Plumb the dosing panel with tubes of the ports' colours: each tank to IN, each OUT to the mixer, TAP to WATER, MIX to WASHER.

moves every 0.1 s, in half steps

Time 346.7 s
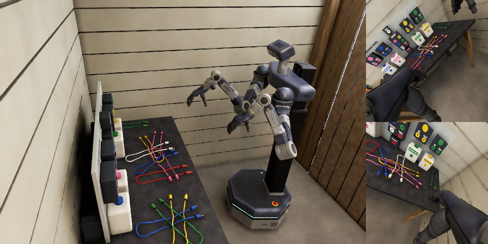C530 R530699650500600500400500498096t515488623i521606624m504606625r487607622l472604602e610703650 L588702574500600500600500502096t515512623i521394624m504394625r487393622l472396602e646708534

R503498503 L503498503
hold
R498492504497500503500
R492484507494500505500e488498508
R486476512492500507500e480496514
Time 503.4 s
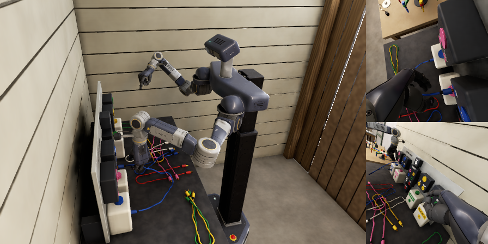C530 R443670652496594466439470426000t533578594i529610621m506541564r490538559l478537554e513683683 L446691482458579545457439566020t515471624i523435625m506436625r490460566l479461560e526650449

L489506502t501488497i500504499m500506498r500499498l500500498
L483512504t500499500i500499501m500501500r499500500l499500500
L477514504t501488497i499505499m500505498r500500499l500500499
L479514503t499505502i500500501m500498501r500500501l500500501
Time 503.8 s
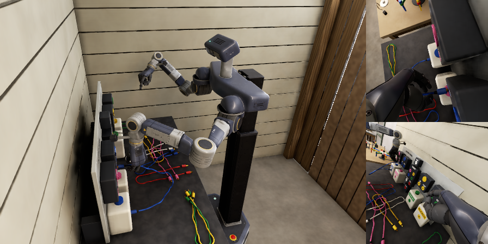C530 R443670652496594466439470426000t533578594i529610621m506541564r490538559l478537554e513683683 L441694483458579545457439566008t516462622i523438625m506440624r490460565l478461559e522651451

L484510503t500494498i500504499m500504499r500499500l501500500
L491506502t499507502i501499501m500497502r500500501l500500501
L494504502
Lm500496502
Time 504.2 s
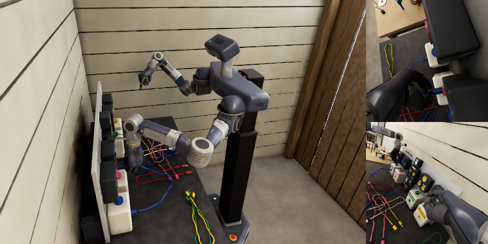C530 R443670652496594466439470426000t533578594i529610621m506541564r490538559l478537554e513683683 L439696483458579545457439566014t515467624i524438625m506438625r490460566l478461560e520652452

Lm500498500
Lt500496500i500505500m500505500
Lt500495500i500506500
Lt500495500i500506500m500506500
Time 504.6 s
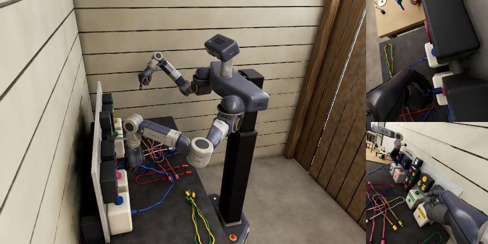C530 R443670652496594466439470426000t533578594i529610621m506541564r490538559l478537554e513683683 L439696483458579545457439566009t515465624i524441626m506440626r490460566l478461560e520652452

Lt500495500i500506500m500507499
Lt500497500i500506500m500507499
Lt500500499i500504500m500507499
Lt500500499i499501499
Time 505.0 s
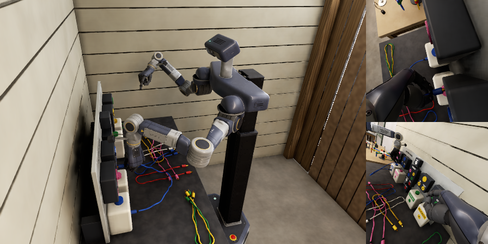C530 R443670652496594466439470426000t533578594i529610621m506541564r490538559l478537554e513683683 L439696483458579545457439566005t515465625i524446627m507444627r490460566l478461560e520652452

L500500500t501483494i498509496m499509495r500500499l501500499
Lt503469487i496515493m498514491r500500497l501500497
Lt505459480i495520491m498518489
Lr500500497l501500497
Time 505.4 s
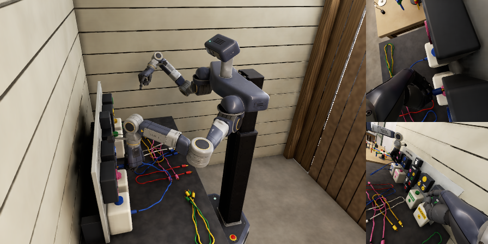C530 R443670652496594466439470426000t533578594i529610621m506541564r490538559l478537554e513683683 L439696483458579545457439566001t514462624i523447626m505446626r490460563l479461557e520652452

Lt506464482i496518492m501517490r500500497l501500497
Lt505464481i495519491r500500497
Lt505462479i495520490m498519489r500500497l500500498
Lt505465482i495519491m498517490r500500497l500500498
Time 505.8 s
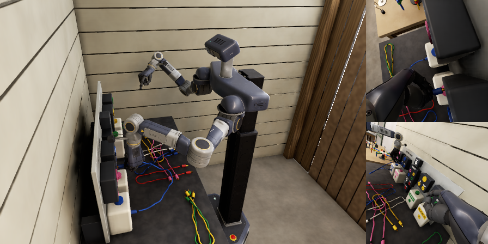C530 R443670652496594466439470426000t533578594i529610621m506541564r490538559l478537554e513683683 L439695483458579545457439566001t515462624i524447626m506446626r491460560l479461554e520652452

Lt505462480i495520490m498519489l500500498
Lt505463480m498518489r500499498l500499498
Lt504467484i495517492m498516491
Lt503472488i496515494m499514493
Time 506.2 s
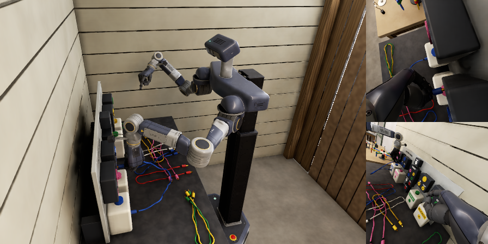C530 R443670652496594466439470426000t533578594i529610621m506541564r490538559l478537554e513683683 L439695483458578545457439566000t514462624i522446626m506447625r491459558l479460552e520652452

Lt504471487i497516493m499514493r499498500l500499500
Lt504470486i499517492m498513493
Lt504468485i498518492
L496500498t503466484m496514492
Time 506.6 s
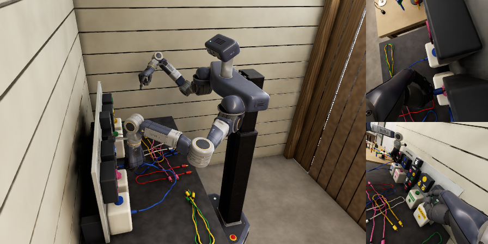C530 R443670652496594466439470426000t533578594i529610621m506541564r490538559l478537554e513683683 L439695483458579545457439566001t516463625i526448626m508446626r490458558l478459552e520652452

Re497500500 L489498499t503465483m497516491r500500499e490490506
L489498499i498519492r500499499
L487496498t507464482i500520491m501515492l500499499
L485496497t507463481m501516491
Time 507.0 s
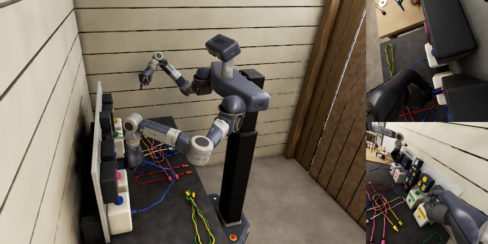C530 R444670652496594466439470426000t533578594i529610621m506541564r490538559l478537554e513683683 L439695483459579545456439566000t514462625i523447626m505447625r490457557l478458552e519651453

Lt506462480i496520490m500517490r500500499
Li496521490m499518490
Lt506461479m500518489
hold
